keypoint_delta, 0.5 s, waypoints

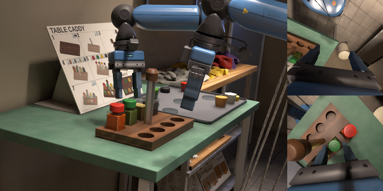R -19 312 1338, 13 96 -26, -89 0 -45, 48. L 127 248 1061, -17 98 3, -20 0 -98, 94. Base. Camera 422, 2 23 97, 100 -8 0

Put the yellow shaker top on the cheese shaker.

R487486559511498514508498492 L501501500497499501500499500 B500500500
